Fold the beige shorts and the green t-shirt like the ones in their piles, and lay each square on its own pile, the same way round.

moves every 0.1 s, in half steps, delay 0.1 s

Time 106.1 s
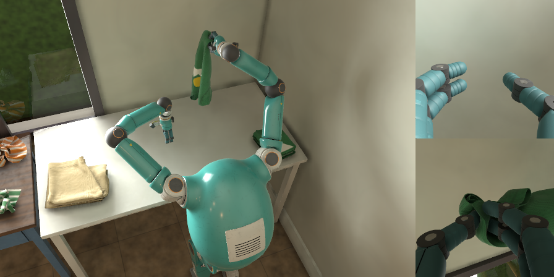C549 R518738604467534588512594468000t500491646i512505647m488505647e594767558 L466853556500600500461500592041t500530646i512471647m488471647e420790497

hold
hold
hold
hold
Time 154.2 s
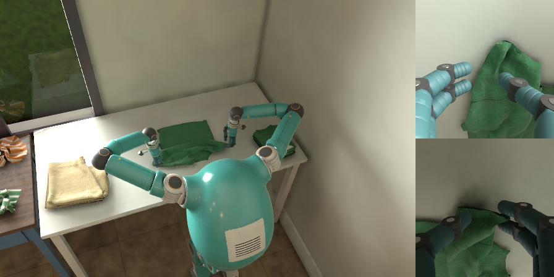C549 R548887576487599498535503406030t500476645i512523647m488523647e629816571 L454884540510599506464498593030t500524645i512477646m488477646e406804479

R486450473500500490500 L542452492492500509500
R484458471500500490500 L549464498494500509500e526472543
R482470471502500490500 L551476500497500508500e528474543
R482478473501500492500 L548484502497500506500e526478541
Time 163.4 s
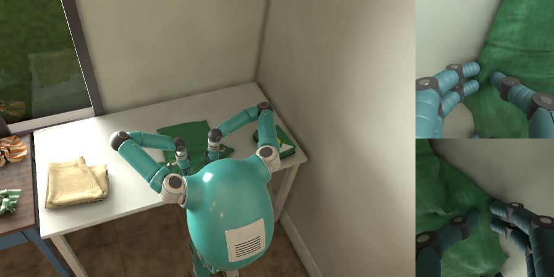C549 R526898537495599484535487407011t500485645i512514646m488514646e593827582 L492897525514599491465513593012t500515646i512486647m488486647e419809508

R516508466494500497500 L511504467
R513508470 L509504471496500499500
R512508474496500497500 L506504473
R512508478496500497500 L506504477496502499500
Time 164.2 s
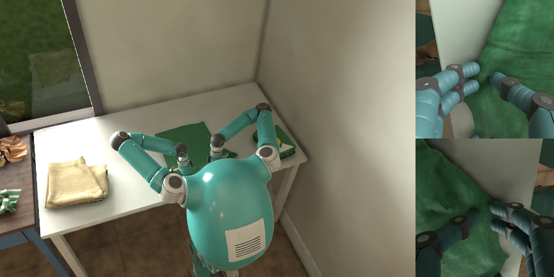C549 R529898527496598481535484408011t500485645i512514646m488514646e592829582 L495897516516598488465517592011t500515645i512486647m488486647e419809508

L501504494
hold
hold
R505500497t500492502i500504500m500505500 L498494498t500506500i500496500m500496500
R505492497t500482501i500513500m500513500 L498484498t500515500i500489500m500489500
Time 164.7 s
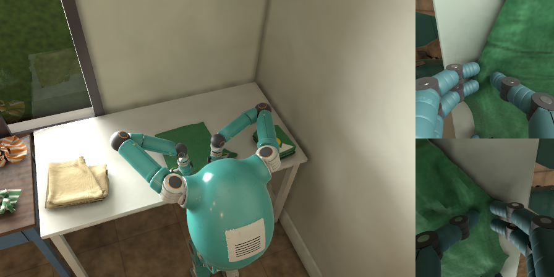C549 R530898527496598481535483408012t500485645i512514646m488514646e592829582 L495897515516598488465517592012t500515646i512486647m488486647e419809508

R502486498t500479500i500513500m500513500 L500476498
R500480500t500482499m500510500 L502474500t500507500
R500478500t500496499 L500474500t500500499
R500476500t500504499i500502500 L498474500t500498500
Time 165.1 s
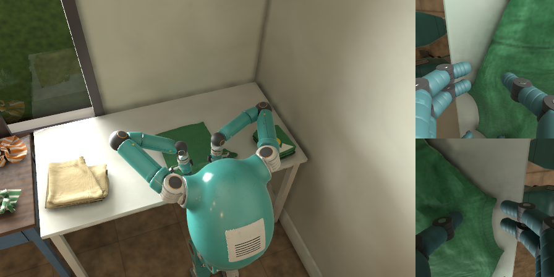C549 R530894527497598480535483408046t500464646i512527646m488527647e592827582 L495892515516598488465517592035t500528646i512476647m488476647e419806506

R498476500t500507500 L498478502
R498478500502498502500 L497482504502500502500
R494478501504498503500 L494484509503498505500e505482497
R485478504508498503500 L490482515503498505500e503478492
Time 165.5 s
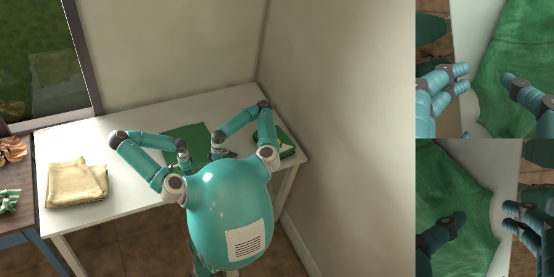C549 R530890527496598481536484408040t500470646i512528646m488528647e592824582 L495887515515598489465516592034t500526646i512475647m488475647e418803505

R471476505510498504500 L482482525503498505500
R458476508510496504500e458472497 L474480534503498505500
R448478508510496504500 L467482543503498507500
R440482507512496504500 L459482552505498507500
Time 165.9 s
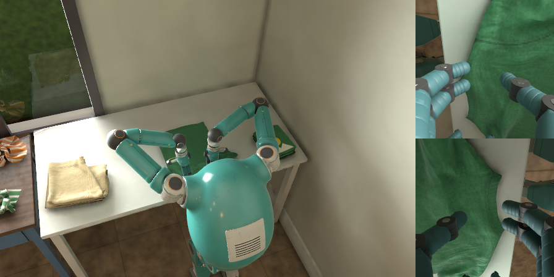C549 R523884528494599488538491408040t500471646i512528646m488528647e586820582 L490883521512599491463513592034t500526646i512475647m488475647e418800502

R439488502512496504500 L453484563505498507500
R439494498510496504500 L448486571505498507500
R442498497506498501500 L445488576505498509500e500496498
R442500495502500498500 L443490578507498509500e506494503
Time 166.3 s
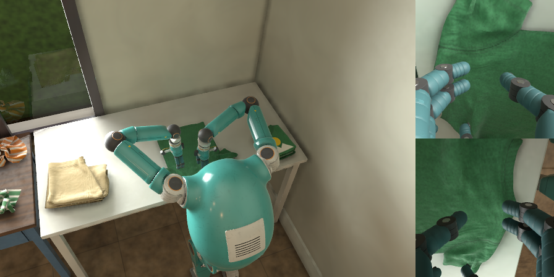C549 R510882529492600495541499409040t500471646i512528646m488528647e573817580 L480879535507600495461508592034t500526646i512475647m488475647e416799499

R442500493500500498500 L447494579507498509500
R440500493500500498500 L449496577507498507500
R440502493503500496500 L456500572
R440502493503500496500 L461502567501500504500
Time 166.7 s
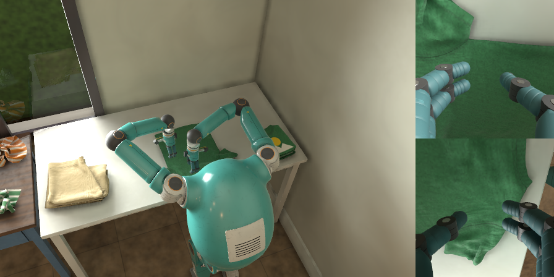C549 R497882527494600496541498409040t500471646i512528646m488528647e561817577 L468878552501600499460502592034t500526646i512475647m488475647e417799501

R441504491 L463506565502500502500
R443504491500500498500 L466508563
R443504491 L468512560
R447504491502500498500 L470512558e518512527
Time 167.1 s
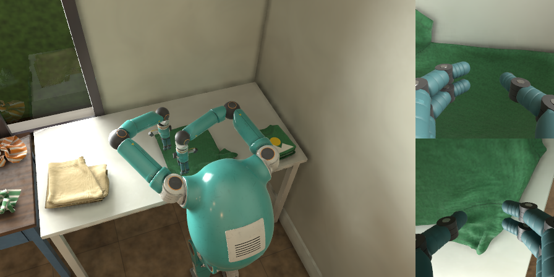C549 R484883525497600497541498409040t500471646i512528646m488528647e549818571 L460879566501600499460501592034t500526646i512475647m488475647e419803505

R451506492502500498500 L473514554
R453506492 L476514551
R457506491500500498500 L477516545
R461506492 L479514543
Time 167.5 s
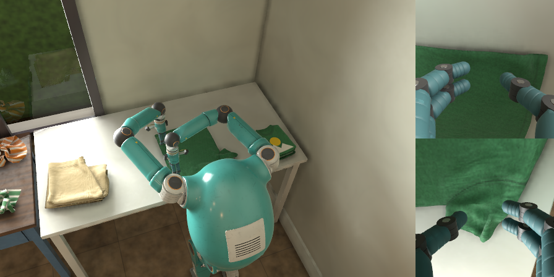C549 R474884524498600498541499409040t500471646i512528646m488528647e539819565 L455882577501600499460501592034t500526646i512475647m488475647e423806511

R465508492 L482514540
R468508495502500500500 L484514534
R470506495502500498500 L487514530
R475506494 L489512529
